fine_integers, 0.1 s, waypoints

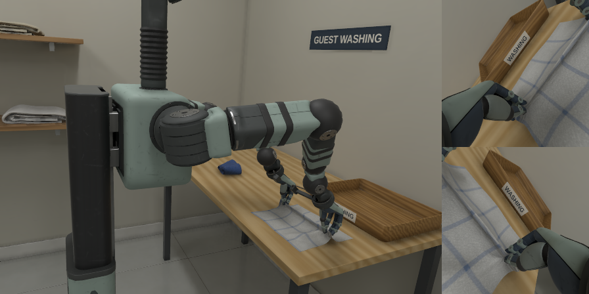R 595 -103 37, -1 0 -100, 100 8 -1, 0, tips 12 32 105, 21 41 105, 5 42 106, -10 38 103. L 589 117 38, -4 0 -100, -100 7 4, 0, tips 14 -35 105, 23 -42 106, 3 -41 104, -11 -39 102. Base. Camera -147 -829 548, 42 87 -26, 91 -42 6
59464,-10322,3745,-21245,-23076,143,0,1237,3242,10474,2073,4060,10507,452,4230,10613,-1025,3849,10250,58858,11709,3826,21255,-22738,-375,0,1427,-3508,10509,2334,-4217,10559,347,-4077,10443,-1060,-3852,10241,0,0,0

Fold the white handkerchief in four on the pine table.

59537,-10423,5244,-21218,-23097,246,0,1455,5322,9607,1658,2969,10062,432,3469,10221,-1024,3918,10247,58958,11796,5385,21279,-22761,-292,0,1513,-5785,9507,1663,-3100,10043,341,-3699,10231,-1058,-3921,10238,-27,-62,1
